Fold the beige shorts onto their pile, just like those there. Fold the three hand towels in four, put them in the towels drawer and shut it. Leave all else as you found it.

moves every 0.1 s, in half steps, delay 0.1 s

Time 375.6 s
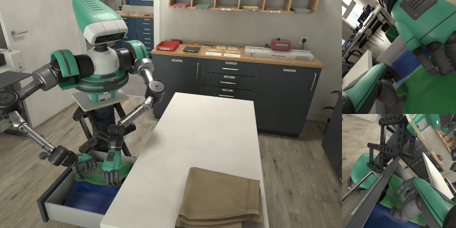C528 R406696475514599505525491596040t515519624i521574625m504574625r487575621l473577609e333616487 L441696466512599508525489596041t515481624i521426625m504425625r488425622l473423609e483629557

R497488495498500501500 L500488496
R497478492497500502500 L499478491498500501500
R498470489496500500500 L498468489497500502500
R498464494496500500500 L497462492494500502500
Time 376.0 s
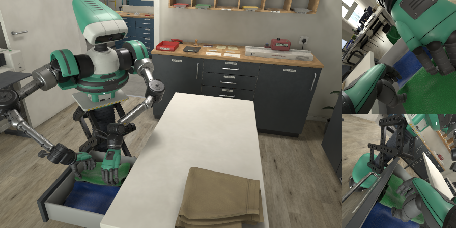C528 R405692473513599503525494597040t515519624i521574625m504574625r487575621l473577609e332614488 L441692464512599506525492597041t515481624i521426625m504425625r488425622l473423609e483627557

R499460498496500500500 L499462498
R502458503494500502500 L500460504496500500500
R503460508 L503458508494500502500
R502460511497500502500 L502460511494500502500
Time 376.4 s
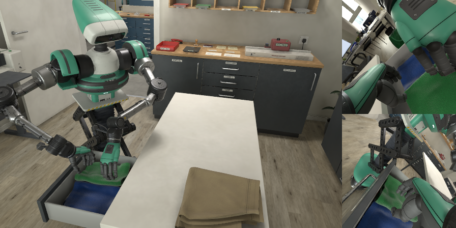C528 R405684473513599500525497597040t515519624i521574625m504574625r487575621l473577609e329611488 L441683464511599501525496597041t515481624i521426625m504425625r488425622l473423609e487625558

R502458511494500502500 L502460511496500500500
R502460511 L503460512497500502500
R503460512497500502500 L503460512497500502500e523482506
R504460514 L504462514
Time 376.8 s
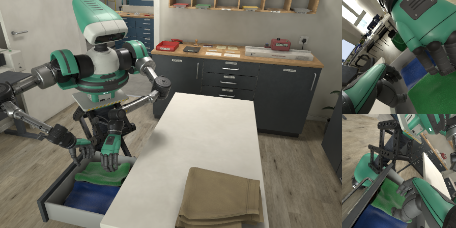C528 R406675476511599496525501597040t515519624i521574625m504574625r487575621l473577609e326608490 L442675467510599498525500597041t515481624i521426625m504425625r488425622l473423609e492623560

R503462515498500501500 L505462516497500499500
R504466517497500499500 L504464517
R504468514 L503468515498500501500
R503476512498500501500 L502476511
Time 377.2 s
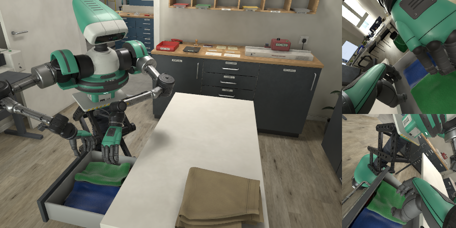C528 R407667479511599494525503597040t515519624i521574625m504574625r487575621l473577609e325606491 L442667470510599496525501597041t515481624i521426625m504425625r488425622l473423609e497620562

R503484508 L503484508
L502492503500500500500
hold
hold
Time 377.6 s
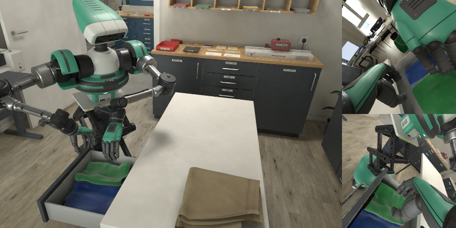C528 R407665479511599494525503597040t515519624i521574625m504574625r487575621l473577609e324606491 L443665471510599496524502597041t515481624i521426625m504425625r488425622l473423609e498619562

L498500501
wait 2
B499498501
B496494503
R498498501 B493487507
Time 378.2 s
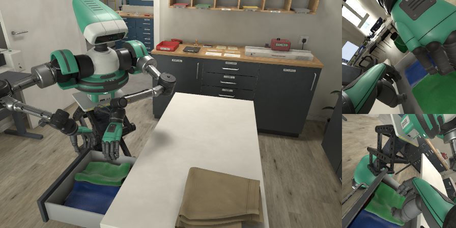C528 R407665479510599494524503597040t515519624i521574625m504574625r487575621l473577609e324606490 L442665471509599496524502597041t515481624i521426625m504425625r488425622l473423609e496619563

B489481510
B485474513
B482469516
B480464519
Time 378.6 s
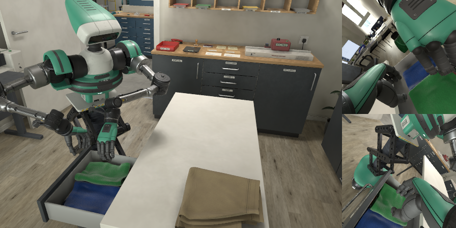C528 R399665478511599494521504598040t515519624i521574625m504574625r487575621l473577609e316606485 L435665470510599496520502598041t515481624i521426625m504425625r488425622l473423609e486619564

B479461521
B478459522
B477458523
B476457523
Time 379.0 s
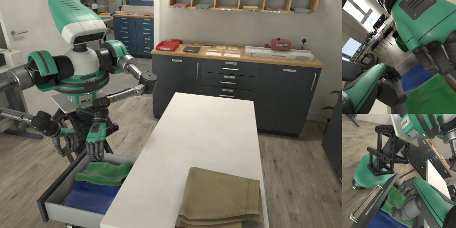C528 R387665474511599495514503599040t515519624i521574625m504574625r487575621l473577609e304606476 L423665469510599497514502599041t515481624i521426625m504425625r488425622l473423609e468619566

B476458522
B478461521
R500500500 B480464519
B482468517
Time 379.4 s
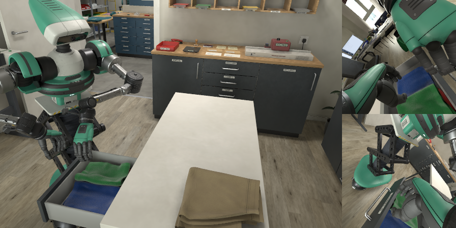C528 R375665470512599496508503600040t515519624i521574625m504574625r487575621l473577609e292606467 L411665468510599498508502600041t515481624i521426625m504425625r488425622l473423609e450619567

B485473514
B488479511
B492486508
B496493504
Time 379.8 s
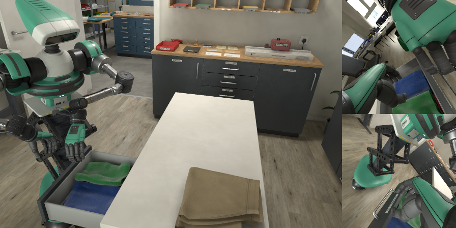C528 R368665467512599496504503600040t515519624i521574625m504574625r487575621l473577609e286606462 L405665466511599498504502600041t515481624i521426625m504425625r488425622l473423609e441619567

hold
hold
hold
hold
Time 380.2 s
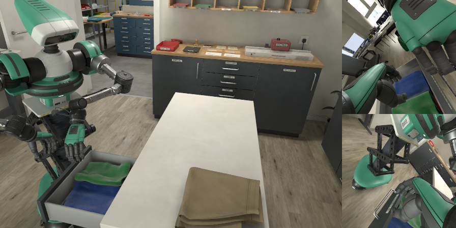C528 R369665468512599496504503600040t515519624i521574625m504574625r487575621l473577609e286606461 L405665466510599498504502600041t515481624i521426625m504425625r488425622l473423609e440619567

hold
hold
Re501514502
hold
